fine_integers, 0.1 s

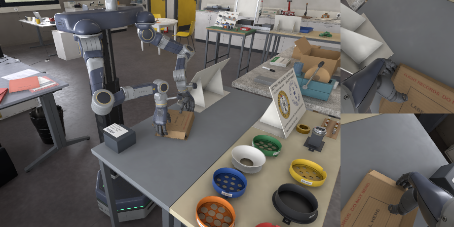R 422 -53 46, -2 48 -88, 25 -85 -47, 66, tips 15 8 124, 21 85 125, 4 94 125, -12 89 121, -28 88 110. L 416 157 43, 2 -40 -92, -21 -90 39, 81, tips 15 0 125, 22 -100 124, 4 -93 125, -13 -94 122, -28 -95 107. Base. Camera 1012 -898 730, -48 72 -50, 83 56 1
42229,-5280,4640,-26234,-3407,-551,6628,1489,836,12424,2076,8541,12497,386,9387,12547,-1239,8901,12115,-2756,8768,10962,41591,15664,4268,27150,-2887,845,8141,1511,-8,12460,2151,-9973,12428,386,-9325,12509,-1266,-9365,12174,-2766,-9481,10704,0,0,0

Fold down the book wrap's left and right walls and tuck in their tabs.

41887,-4319,4224,-25825,-3322,-579,4901,1497,846,12426,2083,8386,12607,386,7887,12447,-1233,7942,12211,-2745,8766,10963,41630,15208,4131,26988,-2634,939,6592,1522,-67,12462,2151,-7973,12628,468,-9389,12514,-1270,-9345,12175,-2747,-9430,10734,-27,-23,-2
